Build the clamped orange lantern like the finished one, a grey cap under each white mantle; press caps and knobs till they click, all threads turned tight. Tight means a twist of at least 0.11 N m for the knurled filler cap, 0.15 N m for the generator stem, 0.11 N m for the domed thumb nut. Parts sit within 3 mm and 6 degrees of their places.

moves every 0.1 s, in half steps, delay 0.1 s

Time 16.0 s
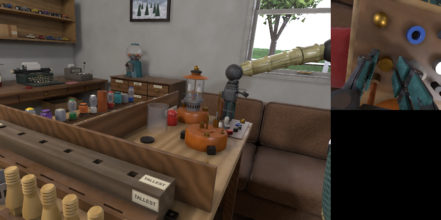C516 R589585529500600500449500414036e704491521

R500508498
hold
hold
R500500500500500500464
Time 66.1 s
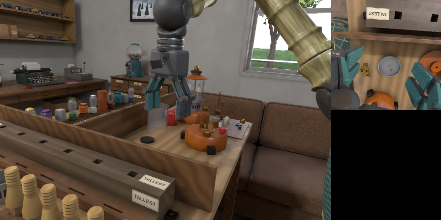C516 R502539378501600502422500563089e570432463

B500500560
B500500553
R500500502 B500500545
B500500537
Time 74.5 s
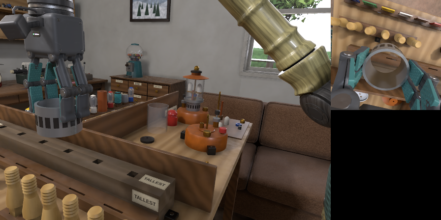C516 R458529340499600502412499547071e530440430

R623502445499482496500e526476496
R621510447499482496500e522476491
R619518447500484498500e519478483
R613524449500486498500e515480476
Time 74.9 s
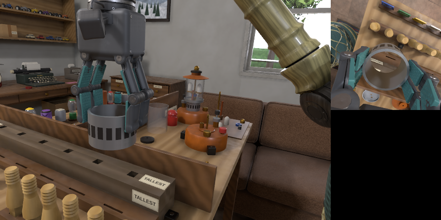C516 R483528329500600501406499535071e537433429

R589526459500490498500e509486477
R559522472500494498500
R530514487
R509506496
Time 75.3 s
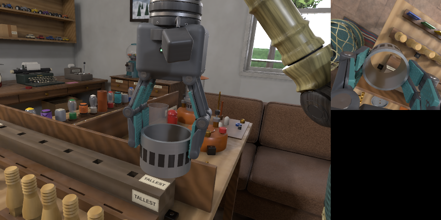C516 R503532320500600502404499527071e540429424

hold
R500500498
R500500500
B500500496
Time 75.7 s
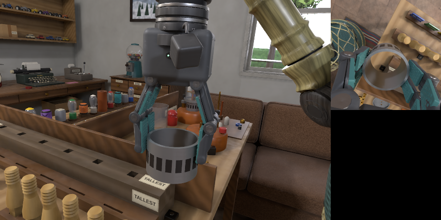C516 R504533319500600501404500527071e540429424

B500500487
B500500476
B500500466
R500498502 B500500457
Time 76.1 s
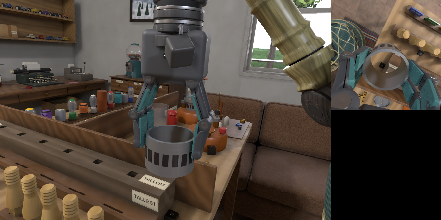C516 R503533325500600501405500531071e543429428

B500500449
B500500442
R500500502 B500500435
B500500429
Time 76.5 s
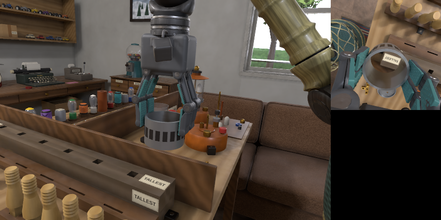C516 R501533347501600501410500544071e556429443

B500500424
B500500421
R502498500 B500500419
B500500419
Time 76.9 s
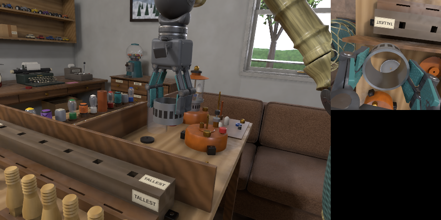C516 R504533380501600501423500563071e579430462

B500500419
B500500421
B500500423
B500500428
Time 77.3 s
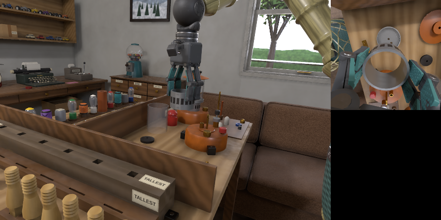C516 R517533414501600501440500580071e609429475

B500500433
B500500439
B500500447
R498500499 B500500455
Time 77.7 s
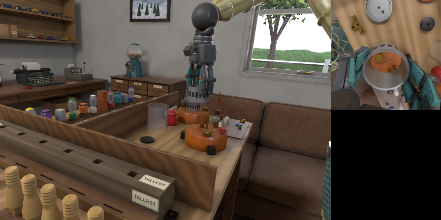C516 R533533440501600500458500591071e635429481

R497500497 B500500463
B500500473
B500500483
R497500497 B500500492
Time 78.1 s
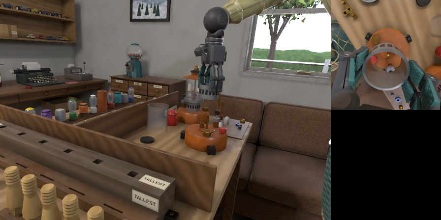C516 R544533453501600500468500595071e650429481

hold
hold
R500498500
hold
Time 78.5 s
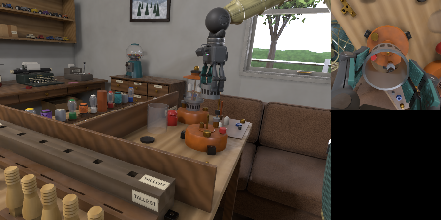C516 R545533454501600500470500595071e652429481

hold
hold
R500530502500502500500
R501566506500504500500
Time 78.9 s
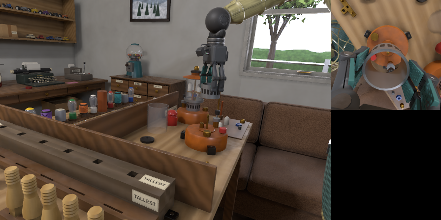C516 R545534454501600500470500595071e652429481

R500594510500506500500e464522515
R502604510500506500500e459526518
R504588507500506502500e464522513
R503560503
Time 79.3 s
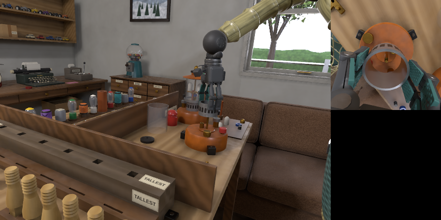C516 R546554456502600500474501596071e645433484

R500526500
hold
hold
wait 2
R500500500
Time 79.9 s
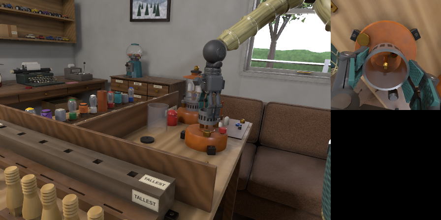C516 R546560456501600500475500597071e641435484

hold
hold
R500498500
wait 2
R502502500
R504504499
R504506499
R502506500
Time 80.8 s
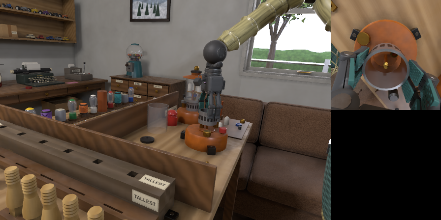C516 R546560456501600500475500597071e641435485

R500510500
R500512498
R500516498
R500518500
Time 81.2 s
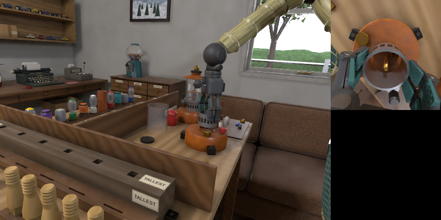C516 R546563456501600500475500597071e640436485

R500520500
R500518500
R500516500
R500512500
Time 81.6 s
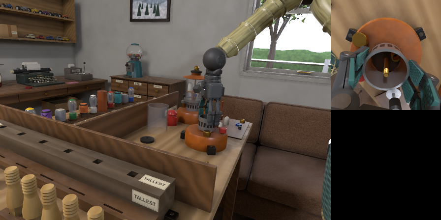C516 R546567456501600500475500597071e638437485

hold
hold
R500500498
hold
hold
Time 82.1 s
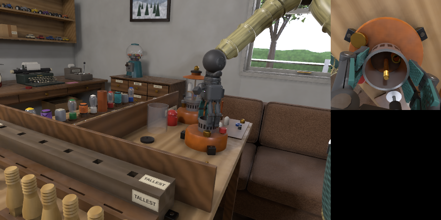C516 R546568456501600500475500597071e637437485

hold
R500500500500500500511
hold
hold
hold
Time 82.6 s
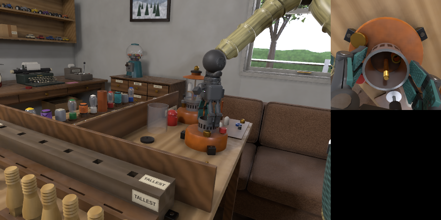C516 R546568456501600500475500597083e637437485

hold
hold
R500472498e515496503
R497446497e526488498
R488436484e518482488
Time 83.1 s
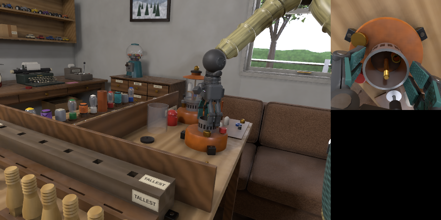C516 R546566456501600500475500597082e638437485

R475444465e495482477
R453468439e459486464
R436490419500500498515e425494454
R427514408e406502448
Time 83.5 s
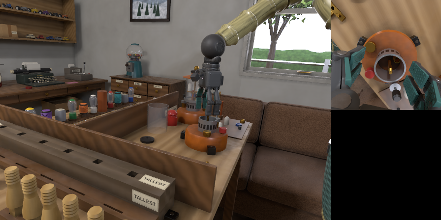C516 R541555449501600500475500597082e637433480

R426530404500500500526e399510446
R428544404e397518444
R431554405e394524443
R432566411e397532444
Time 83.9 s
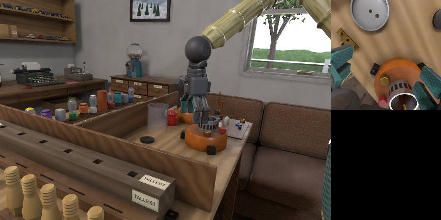C516 R525560429502600501475500597112e615435468

R436576420e401540445
R448584434e413544453
R462584451e425544462
R479564472e452532478
